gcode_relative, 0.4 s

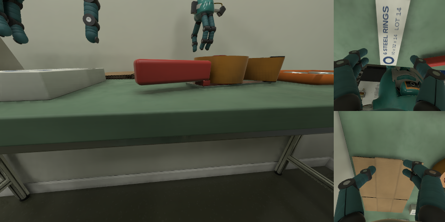R 667 -212 109, 1 1 -100, -99 -10 -1, 60, tips 0 -40 146, 12 38 147, -12 38 147. L 417 138 89, -25 0 -97, 2 -100 -1, 95, tips 0 56 146, 12 -56 147, -12 -56 147. Base. Head -8 22. Camera 180 -13 38, 92 -13 -37, -14 -99 0

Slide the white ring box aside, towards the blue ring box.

T1 G91 G1 X0.0 Y0.0 Z0.0 A0.0 B0.0 C0.0 S61.1
T2 G91 G1 X1.1 Y-3.0 Z-53.5 A0.0 B0.0 C0.0 S95.0
